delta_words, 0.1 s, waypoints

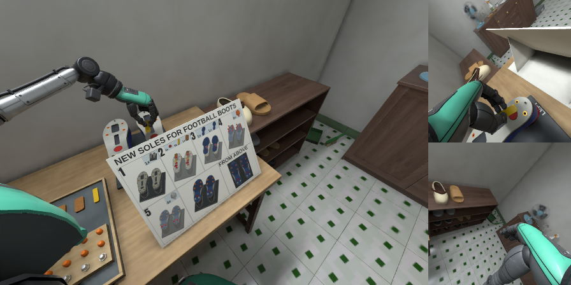R 463 4 208, 0 100 0, 34 0 94, 96, tips 15 -12 123, 21 106 124, 4 106 125, -13 107 122, -28 104 102. L -250 359 469, -2 100 -1, -93 -2 -37, 3, tips 15 -37 124, 24 -54 125, 6 -55 124, -10 -42 56, -22 -42 51. Base. Head 20 39. Camera 555, -3 71 71, 100 4 0

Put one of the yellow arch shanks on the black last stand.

R up 1 near 1 tipaway 0 L away 1 tipaway 0 close 3t502487495i499505498m499505498r500501501l500500500 B501501465 E499499
